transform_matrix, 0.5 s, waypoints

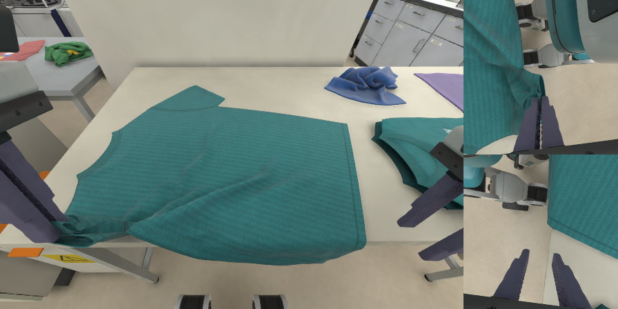R 239 -297 881, -12 0 -99, 99 -3 -12, 40. L 224 215 966, -24 -1 -97, -97 -2 24, 4. Base. Head 0 49. Camera 148 0 1180, 66 0 -75, 0 -100 0
right matrix: 0.034 0.992 -0.119 0.239 0.999 -0.034 -0.001 -0.297 -0.005 -0.119 -0.993 0.881; gripper: 0.040
left matrix: 0.020 -0.970 -0.241 0.224 -1.000 -0.020 -0.005 0.215 0.001 0.241 -0.970 0.966; gripper: 0.004
base: 0.000 0.000 0.000
head: 0.001 0.850

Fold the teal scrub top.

right matrix: 0.034 0.992 -0.119 0.245 0.999 -0.034 -0.002 -0.304 -0.006 -0.119 -0.993 0.902
left gripper: 0.006
